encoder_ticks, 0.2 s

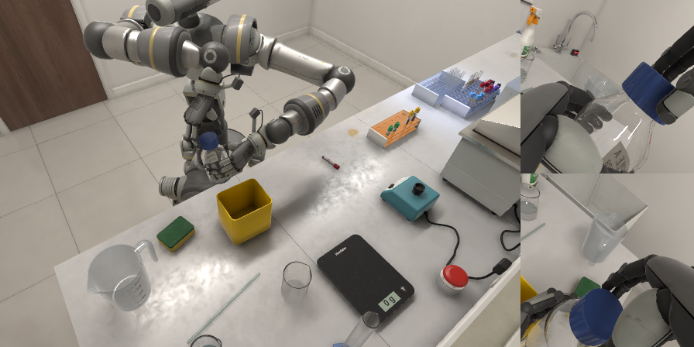R joints 125 -7 -93 81 -98 97 -56, 542 172 283, 4 21 -98, 82 -56 -8, 64, tips 13 1 104, 20 78 105, 6 78 105, -8 34 55, -18 33 49. L joints 60 79 -59 120 129 -12 26, 545 177 216, 5 -96 -28, -100 -4 -4, 57, tips 14 -5 104, 18 -75 105, 3 -75 105, -10 -77 102, -24 -80 90. Torso joints 248. Camera 1164 399 857, -67 -9 -74, -16 99 2
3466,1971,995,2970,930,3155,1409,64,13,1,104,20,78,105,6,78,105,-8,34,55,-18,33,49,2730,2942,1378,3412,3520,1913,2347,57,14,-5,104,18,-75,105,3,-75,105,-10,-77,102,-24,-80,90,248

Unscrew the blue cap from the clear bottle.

3465,1930,992,2894,972,3218,1494,64,12,1,104,20,77,105,6,79,105,-9,34,55,-18,33,50,2795,2957,1298,3436,3425,1971,2448,42,16,-50,91,17,-47,101,3,-61,103,-9,-70,102,-23,-78,91,248
